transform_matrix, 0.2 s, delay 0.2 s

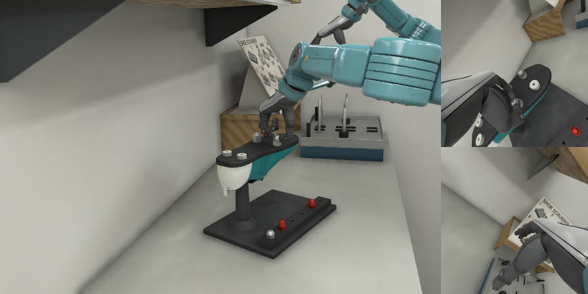R 532 -196 353, 0 0 -100, 100 0 0, 96, tips 15 -12 123, 21 106 124, 4 106 125. L 547 224 196, -1 0 -100, -95 32 1, 5, tips 18 -32 106, 18 -61 108, 7 -44 63. Base. Camera 197 1125 470, 47 -84 -28, -88 -48 -5
right matrix: 0.000 1.000 0.000 0.532 1.000 0.000 0.001 -0.196 0.001 0.000 -1.000 0.353; gripper: 0.096; thumb: 0.015 -0.012 0.123; index: 0.021 0.106 0.124; middle: 0.004 0.106 0.125
left matrix: -0.318 -0.948 -0.009 0.547 -0.948 0.318 0.005 0.224 -0.002 0.010 -1.000 0.196; gripper: 0.005; thumb: 0.018 -0.032 0.106; index: 0.018 -0.061 0.108; middle: 0.007 -0.044 0.063
base: 0.000 0.000 0.000

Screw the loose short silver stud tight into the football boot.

right matrix: 0.000 1.000 -0.001 0.532 1.000 0.000 0.001 -0.196 0.001 -0.001 -1.000 0.353
left matrix: -0.887 -0.461 -0.004 0.549 -0.461 0.887 -0.001 0.222 0.004 0.001 -1.000 0.195; gripper: 0.006; thumb: 0.018 -0.031 0.106; index: 0.018 -0.062 0.108
